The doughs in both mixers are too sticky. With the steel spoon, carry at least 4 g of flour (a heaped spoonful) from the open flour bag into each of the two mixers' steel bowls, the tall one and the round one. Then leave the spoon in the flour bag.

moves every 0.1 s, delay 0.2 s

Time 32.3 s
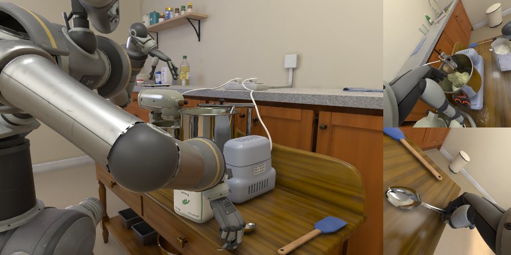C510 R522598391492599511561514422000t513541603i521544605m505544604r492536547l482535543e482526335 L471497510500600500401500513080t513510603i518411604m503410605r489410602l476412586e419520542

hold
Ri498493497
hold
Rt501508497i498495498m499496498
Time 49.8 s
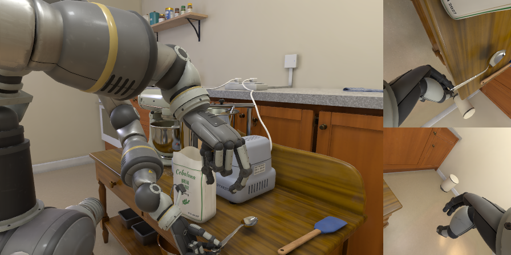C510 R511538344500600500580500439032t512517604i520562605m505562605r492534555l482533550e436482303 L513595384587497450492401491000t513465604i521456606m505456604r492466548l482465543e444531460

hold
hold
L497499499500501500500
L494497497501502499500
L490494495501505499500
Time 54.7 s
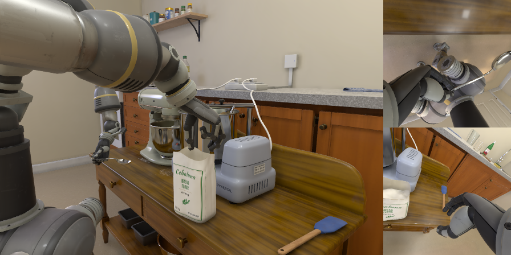C510 R505535387492599513598505517032t512517604i520562605m505562605r492534555l482533550e443483309 L403576496483500401500400500000t513466604i522457605m504456604r491464547l482464543e393477548

R501487500500500499500e495491503 L502492499499501499500e488496499
R501477500500500498500e489484506 L502484499499501498500e479490499
R499471500500500498500e486479508 L501477500e476484500
R498470500e487477508 L499472500e477479501
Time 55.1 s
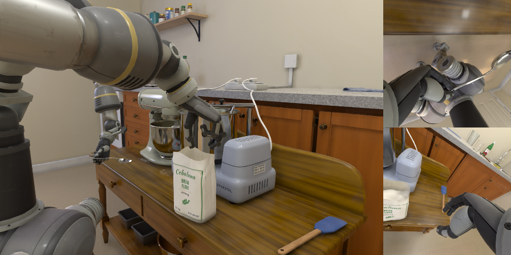C510 R505531387494599513598504517032t512517604i520562605m505562605r492534555l482533550e441480310 L405574495483500402499400500000t513466604i522457605m504456604r491464547l482464543e389475547

R500476500e489478508 L500474500e481480501
R501481500e490478508 L500478500e483484501
R499483501e490479509 L499481500e483487500
R499483500500500501500e490479509 L498480501e483487500
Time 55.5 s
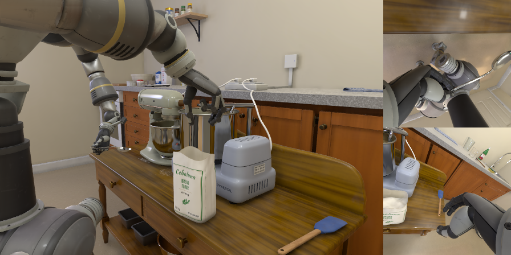C510 R505519387495599513598503518032t512517604i520562605m505562605r492534555l482533550e436470314 L405563495483500402499400500000t513466604i522457605m504456604r491464547l482464543e380466548

R500487500e491481510 L498482500500500501500e482489498
R500495500500500501500e492486510 L498489500500500502500e482496496
R500503500500500502500e495495506 L498496500e488501496
R500504500500500501500 L499500500
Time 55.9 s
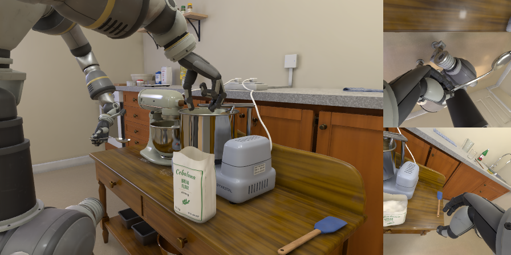C510 R505512387494599513598504517032t512517604i520562605m505562605r492534555l482533550e432461318 L404555495483500402500400500000t513466604i522457605m504456604r491464547l482464543e372463547

hold
hold
hold
hold
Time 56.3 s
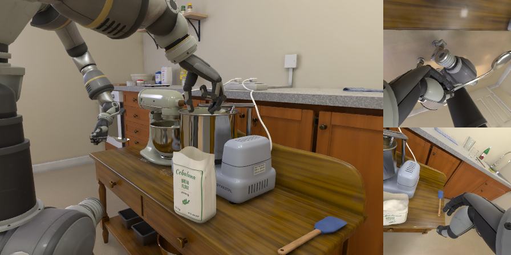C510 R505514387492599513598505518032t512517604i520562605m505562605r492534555l482533550e432462318 L403555495483500402501400500000t513466604i522457605m504456604r491464547l482464543e371463547

R500500501501500501500
R498500503503501502500
R496501506504502503500
R495502509506502505500
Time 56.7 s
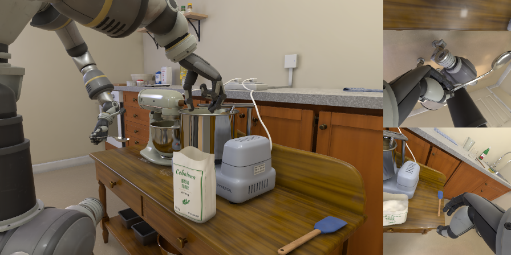C510 R504514387492599514598506517032t512517604i520562605m505562605r492534555l482533550e432462318 L403555496483500402501400500000t513466604i522457605m504456604r491464547l482464543e371463547

R494502512509503507500e501500501
R492502514511504508500e501499501
R490502516512506510500e501500502
R489502519514507512500e502502503
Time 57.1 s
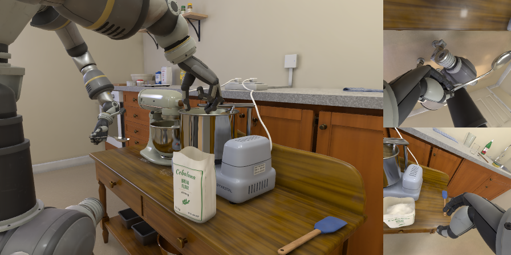C510 R502514392484595525598512514032t512517604i520562605m505562605r492534555l482533550e432462319 L403555496483500402501400500000t513466604i522457605m504456604r491464547l482464543e371463547

R489500521516507513500e502502503
R489498522518508515500e502503503
R489496523519510517500e502503504
R490495525520511519500e502504504
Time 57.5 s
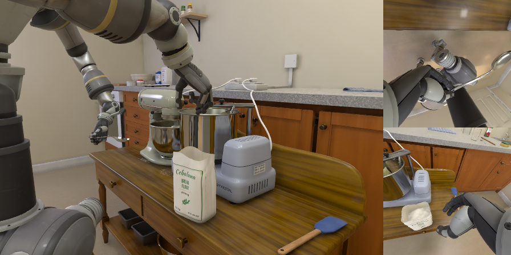C510 R497514401472583548596528509032t512517604i520562605m505562605r492534555l482533550e433463320 L403555496483500402501400500000t513466604i522457605m504456604r491464547l482464543e371463547

R491491526521513520500e502503505
R492489525521514522500e502504505
R494487524522515524500e502504505
R498486523523516526500e503504505
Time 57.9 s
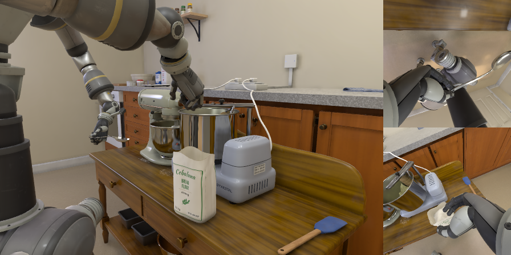C510 R492511413463554575585552504032t512517604i520562605m505562605r492534555l482533550e434465322 L403555496483500402500400500000t513466604i522457605m504456604r491464547l482464543e371463547

R502483521523517528500e503504506
R505482520523518530500e502505506
R508482517523519531500e502505507
R512484513523519533500e502505506
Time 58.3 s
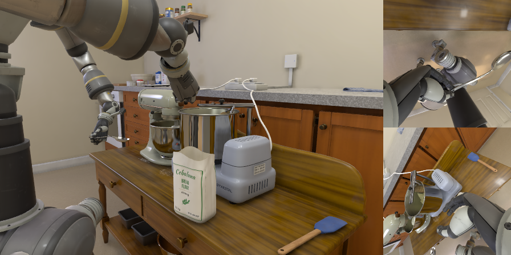C510 R492503423471511595560580509032t512517604i520562605m505562605r492534555l482533550e435467325 L403555495483500402500400500000t513466604i522457605m504456604r491464547l482464543e371463547

R516485510523520535500e502505507
R520489507523520536500e502506507
R522491504522520537500e503505507
R524496501522520538500e502505507
